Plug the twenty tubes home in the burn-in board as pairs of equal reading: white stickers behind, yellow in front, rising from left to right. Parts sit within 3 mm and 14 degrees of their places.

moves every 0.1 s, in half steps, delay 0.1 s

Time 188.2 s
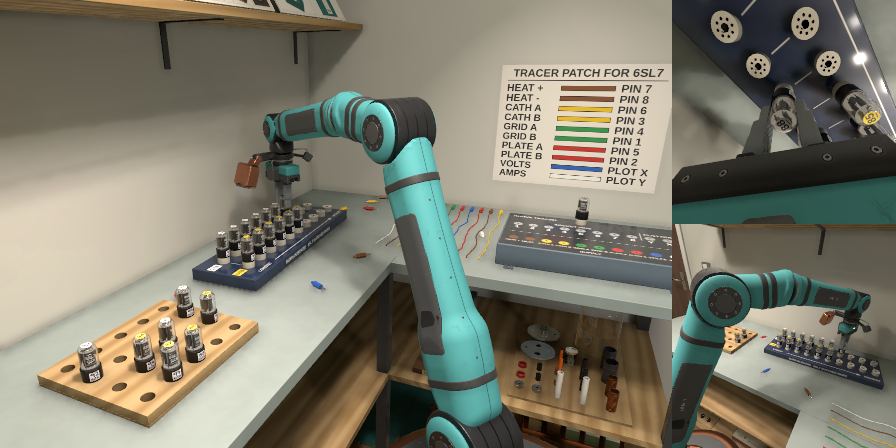C519 R458605603499600499567500426028

R500518497
R499526496
R500522497
R500520497
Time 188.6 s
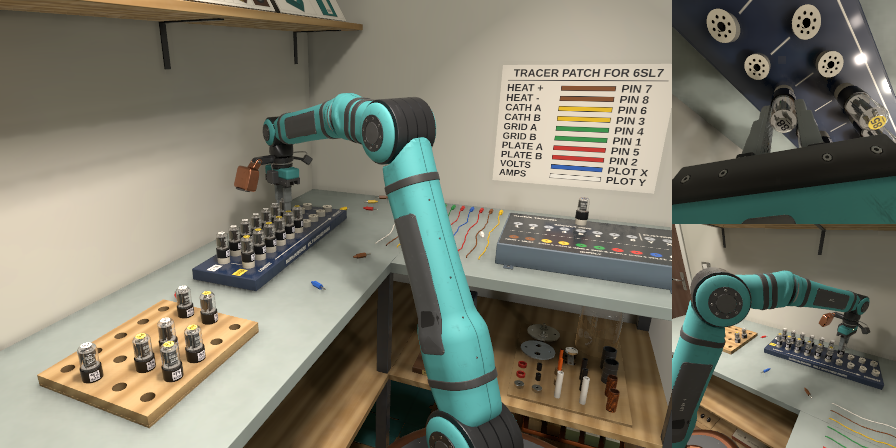C519 R458608602500600500567500426028

R502518499
R502506499
R502494499
R502492499
R502492499501500502500
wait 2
R502494499501500502510
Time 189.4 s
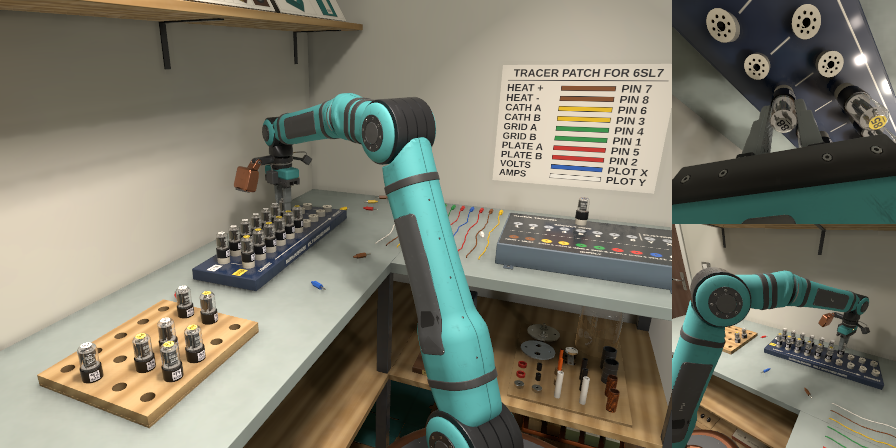C519 R458608602500600500567500426028

R502496499501500502514
hold
R500494497
R500476497
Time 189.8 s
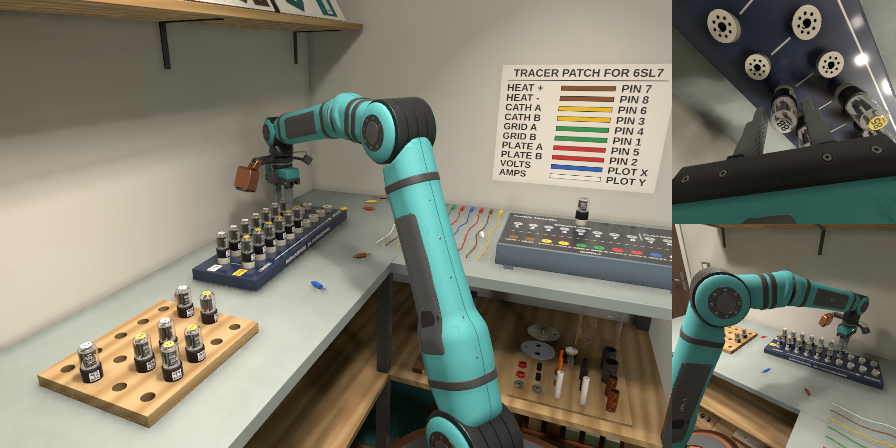C519 R458607603499600501567501426042

R502454496
R503430497
R501422489
R496444450500504500500
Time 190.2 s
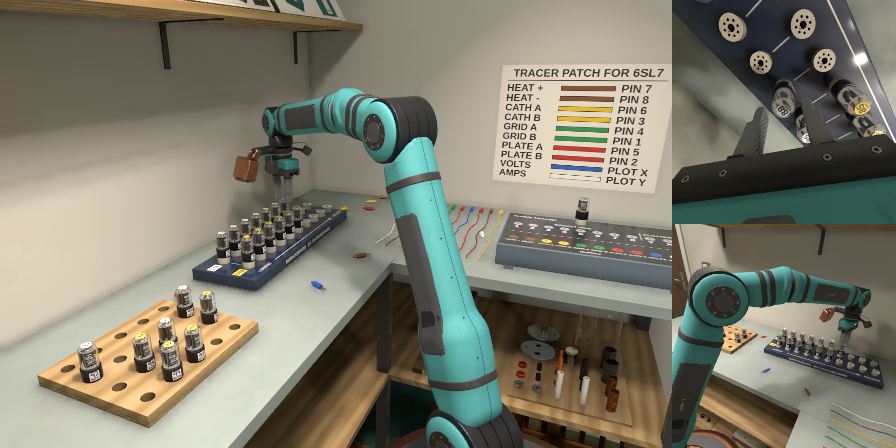C519 R458598602499600501567501426042

R489474406500510500500
R486492377500512500500
R486496371500512500500
R486496371500512500500
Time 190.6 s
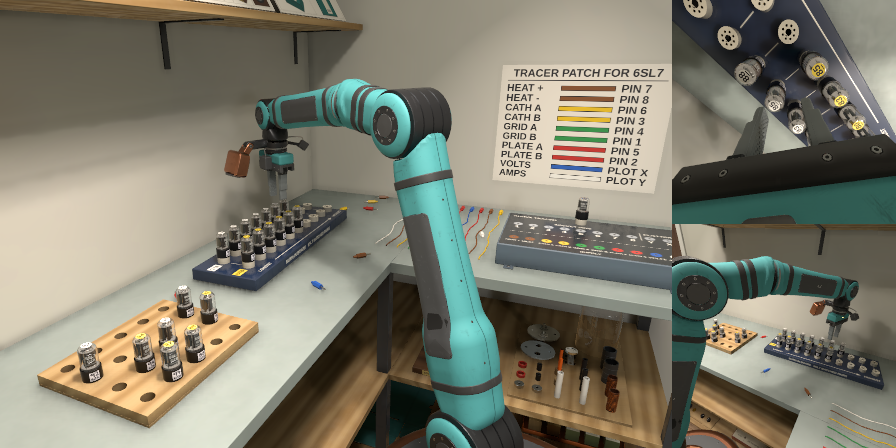C519 R456594585499600501563501422042

R486496371498512501500
R486496371498514501500
R486498371498514501500
R486498371497512500500
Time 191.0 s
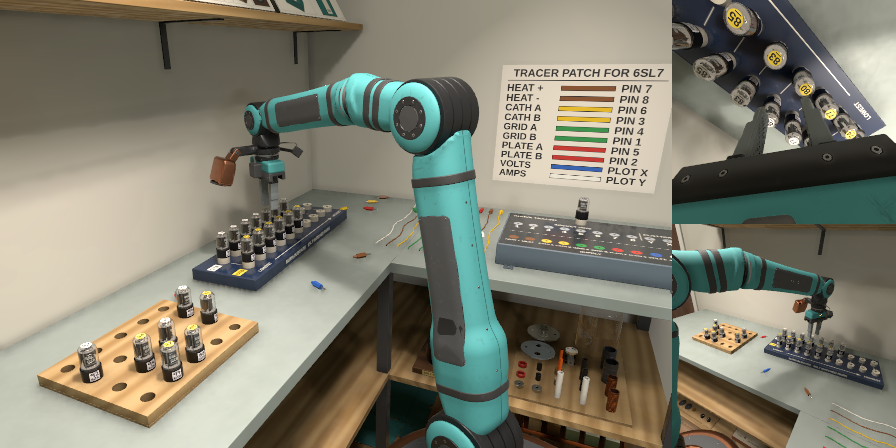C519 R453594561500600501556501417042

R486496371497512500500
R486496371498512501500
R486496371500512500500
R486496371500512500500
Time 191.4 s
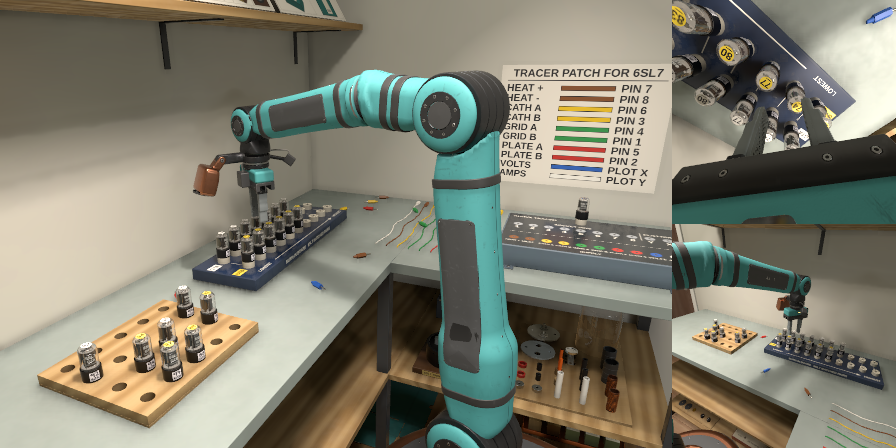C519 R450594537500600501549501413042

R483496371498514501500
R485498370498514501500
R486498371498512501500
R486496371498512501500
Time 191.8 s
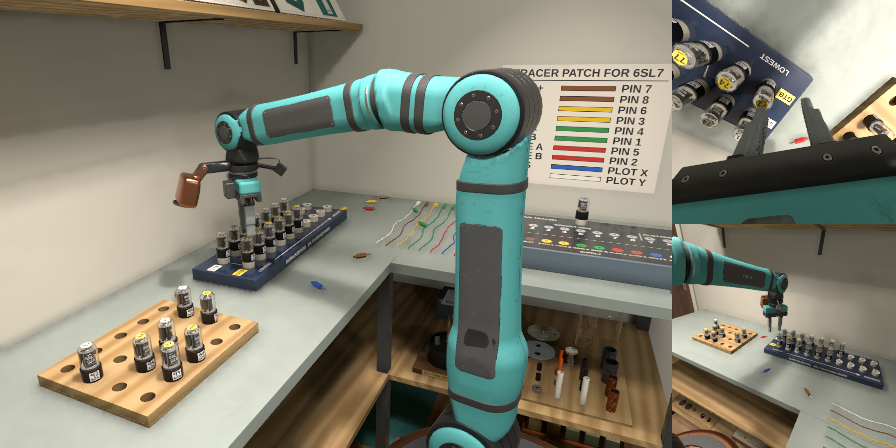C519 R447594512500600501541501409042

R485496373498512501500
R483498371498512501500
R483496371498512501500
R486496371498514501500
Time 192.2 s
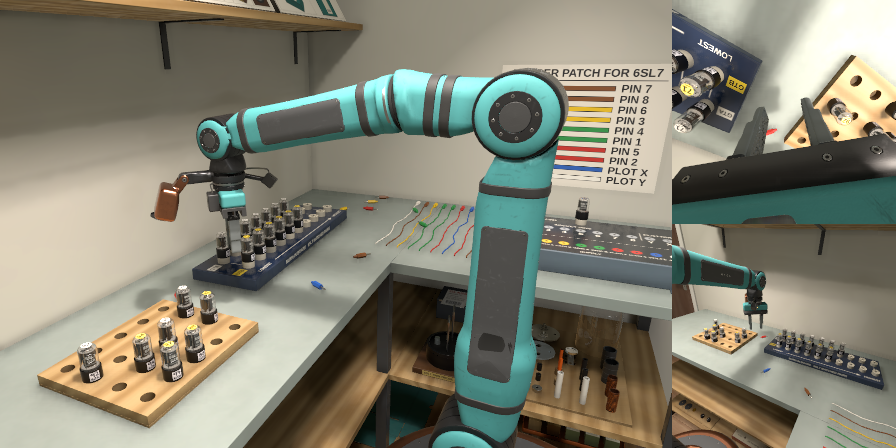C519 R444594488500600501533501406042

R486498371498514501500
R485504373497512500500
R483512374497512500500
R483518374498512501500
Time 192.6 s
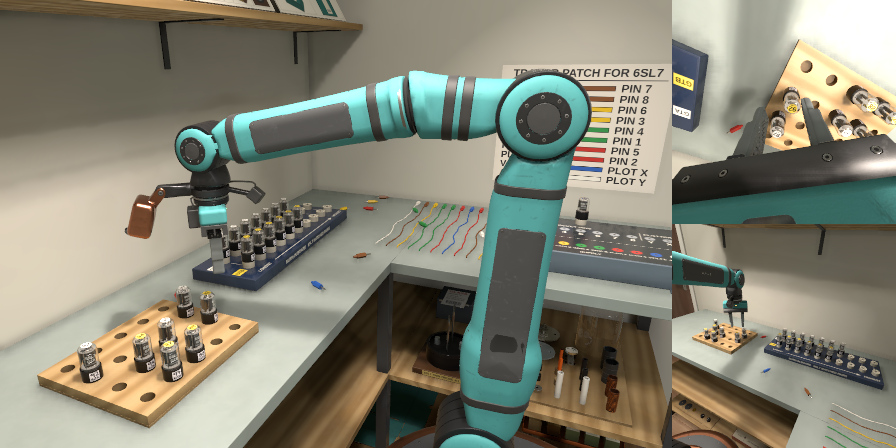C519 R441594464500600501525501403042

R485520373498512501500
R486522374498512501500
R487520381497512500500
R490514416497510500500
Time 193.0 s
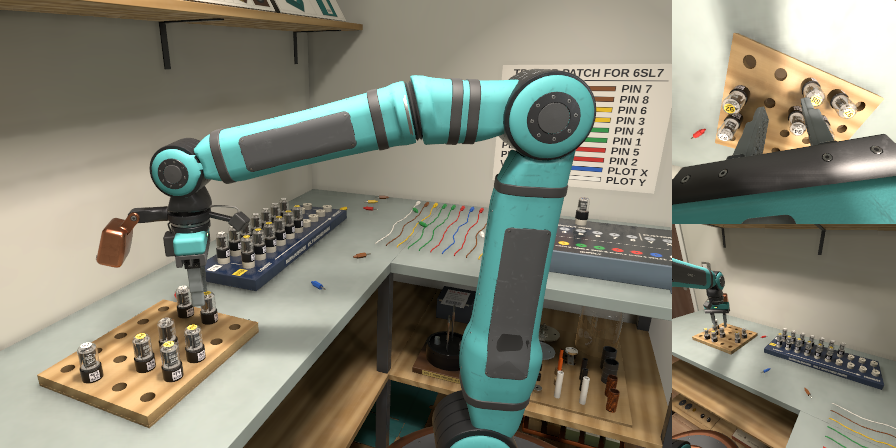C519 R438599440500600501517501401042

R493506453
hold
R499498496498500501500
hold
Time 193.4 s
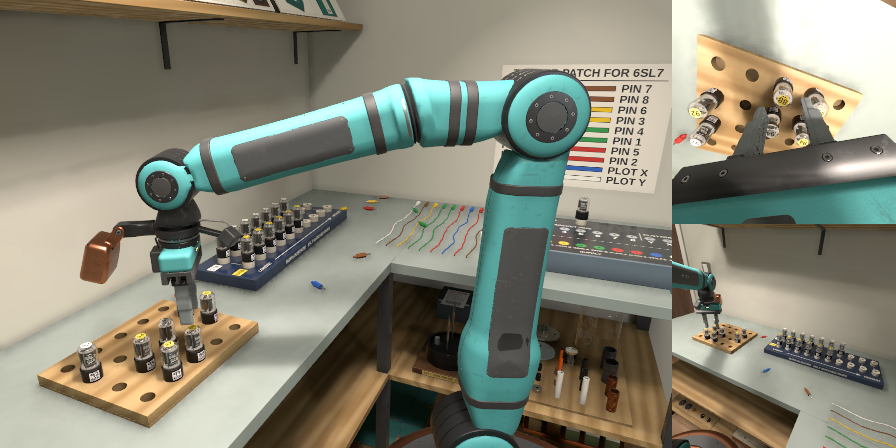C519 R437600431500600500513500401042

hold
hold
R501498502
hold
R501500502
R501500502
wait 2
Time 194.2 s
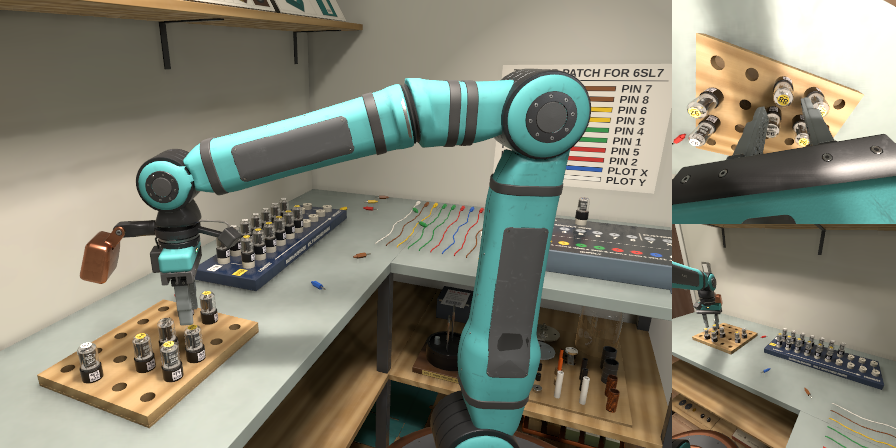C519 R437601431500600500514500401042

R503528500
R503556500
R503568500
R501554502
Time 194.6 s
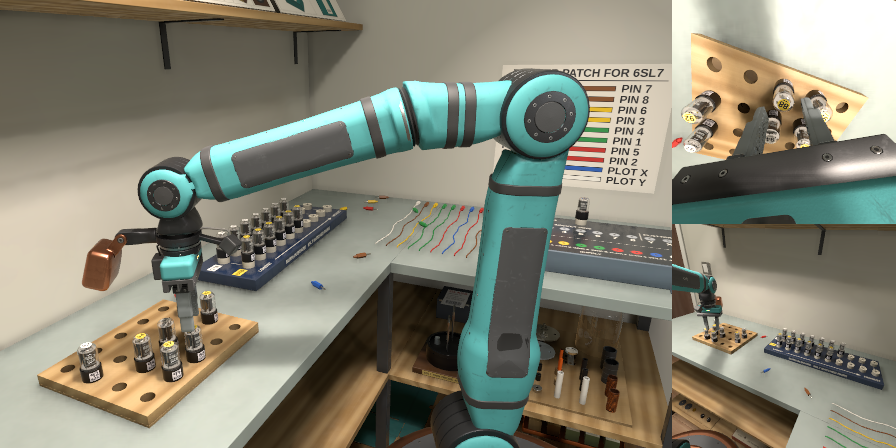C519 R437606431500600500514500401042

R503536500
R502518499
R502506499
hold
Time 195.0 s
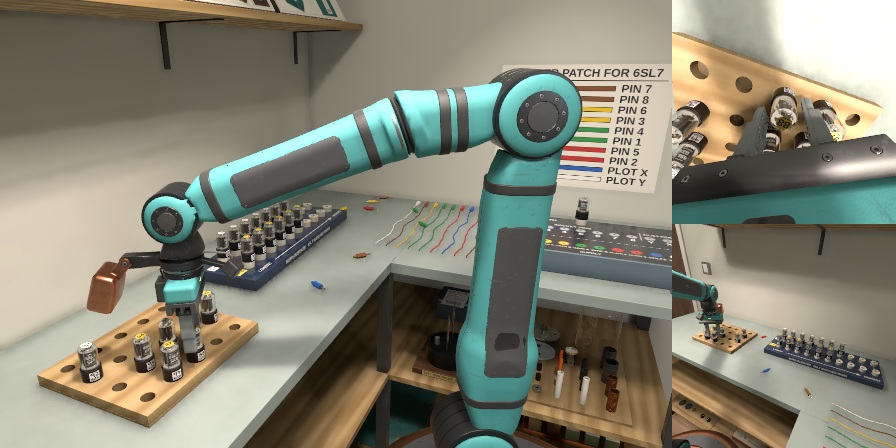C519 R437614431500600500514500401042

R501498502500500500460
R503498500500500500460
R503498500500500500469
hold
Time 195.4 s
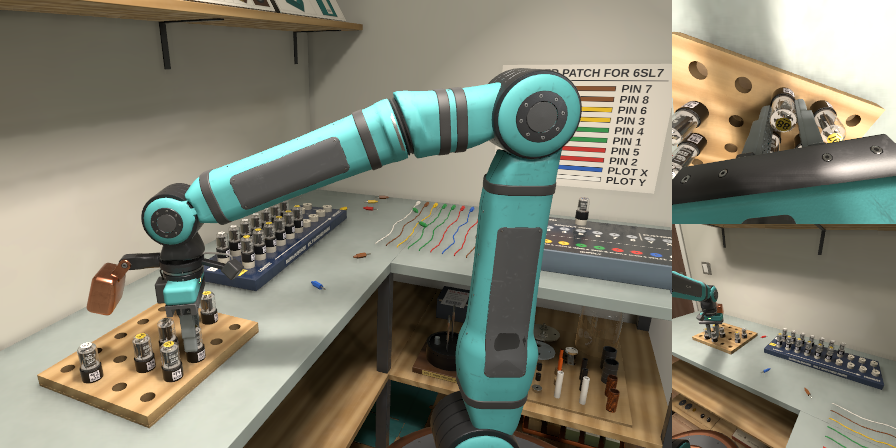C519 R437614431500600500514500401028

hold
hold
R500470500
R500440500
R503408500
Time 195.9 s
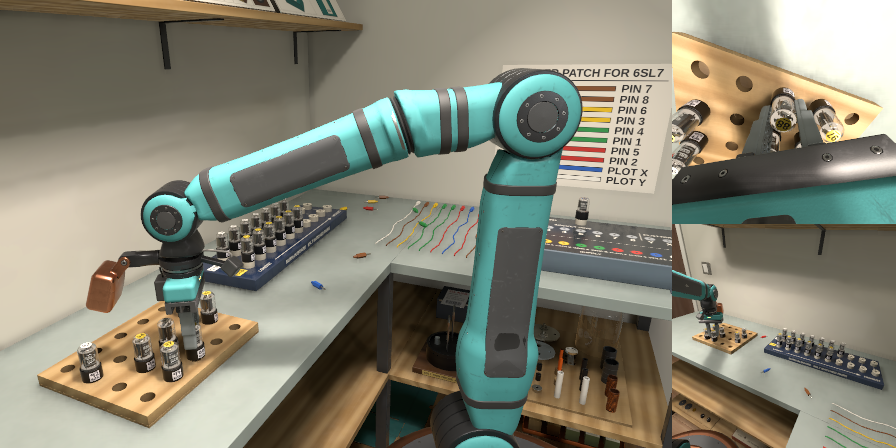C519 R437611431500600500514500401028

R504394505
R509394529
R514408559500498500500
R522440589500496500500
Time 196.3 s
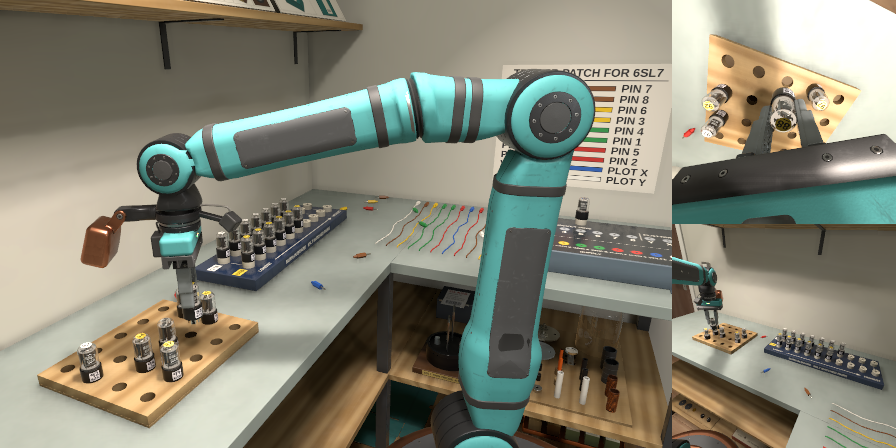C519 R438593434500600500514500401028

R527470610
R529490621502496499500
R530496625
R531500624503496500500
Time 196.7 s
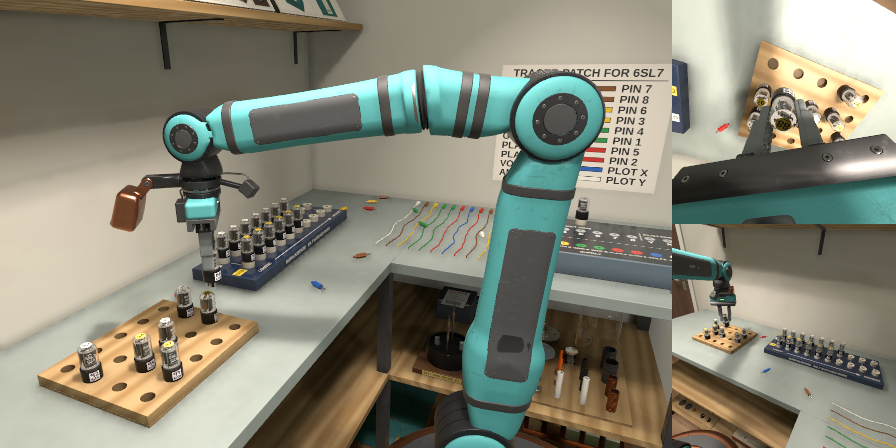C519 R442587455500600499516499401028

R531500624503496500500
R531500624503494500500
R530500625
R530500625502496499500
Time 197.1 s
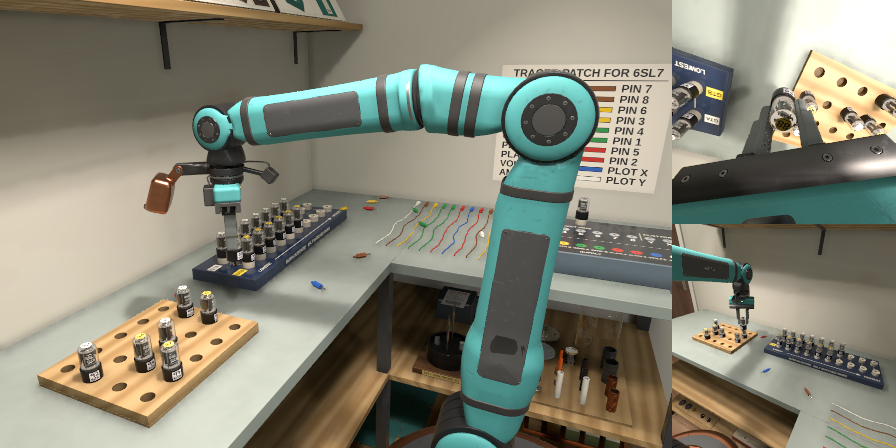C519 R448587479500600499519499402028

R530500625502496499500
R530500625
R531500624503496500500
R531500624503496500500
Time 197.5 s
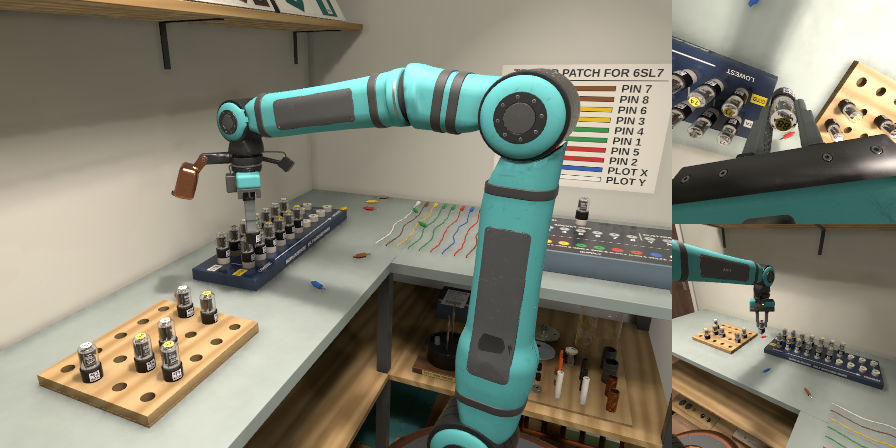C519 R453587502500600499521499402028

R531500624503496500500
R530500625502496499500
R530500625502496499500
R530500625502496499500
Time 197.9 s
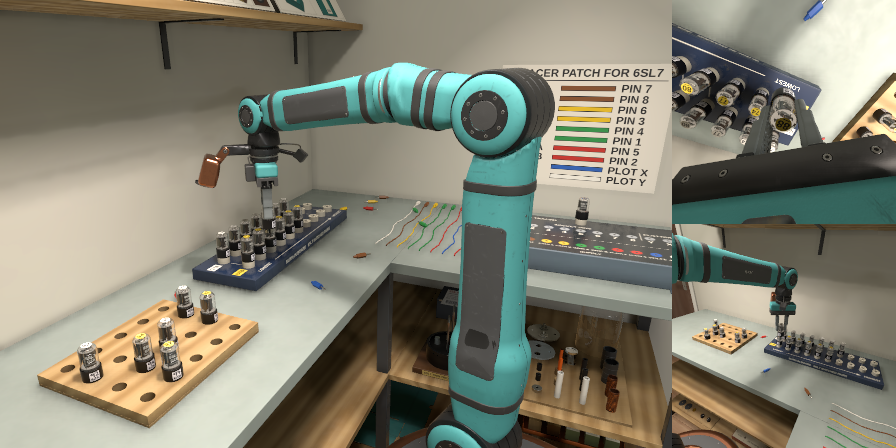C519 R459587526499600499524499403028

R531500624503496497500
R530500623503496497500
R530500623502496499500
R530500623503496500500
